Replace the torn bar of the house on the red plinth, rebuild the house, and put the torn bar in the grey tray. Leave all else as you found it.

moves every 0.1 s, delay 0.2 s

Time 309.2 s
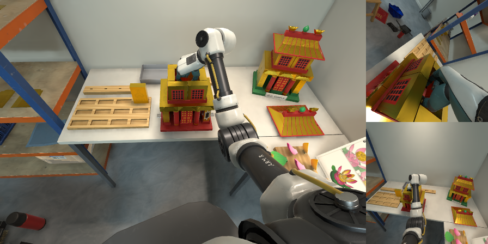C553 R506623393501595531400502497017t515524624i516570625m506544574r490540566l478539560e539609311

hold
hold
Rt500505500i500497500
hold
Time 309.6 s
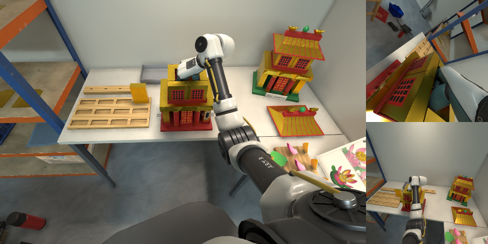C553 R506626393501595531400502497017t515524624i516570625m506544574r490540566l478539560e539609310

Rt500505500
Rt500504500i500497500
Rt500504500
Rt500499500i500501500
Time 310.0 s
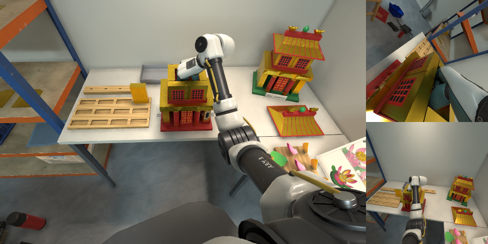C553 R506626393501595531400502497011t515529624i516567625m506544574r490540566l478539560e540609310

Rt500503499i500497499r500500499l500500499
Rt501508497i501492498m500500497r500500497l501500497
R500497499t501511497i501490498
R500491499m500500497r500500497l501501497
R499484499i501491498m500500497r500500497l501500497
R499479499i501490497m500500497r500500497l500500498
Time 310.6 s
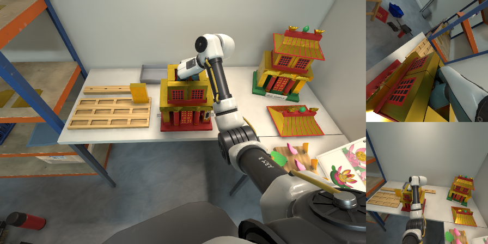C553 R506626393501595531400502497009t515531624i516566625m506544572r490540564l479539557e540609310

R499478499m500500497r500500497l500500498
R500485498t500510497m500500497r500500497l500500498
hold
Rm500500497r500501498l500501498
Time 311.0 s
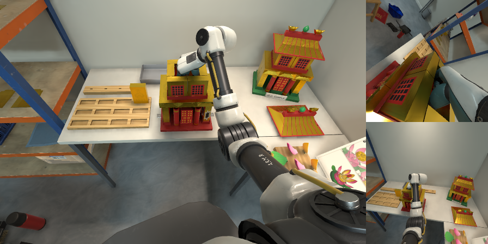C553 R506619393501595531400502497009t515531624i516565625m506544568r490540560l479540554e539607312

R499498499
R500497499
R506492499m500501498r499501499l500501499
R516486499
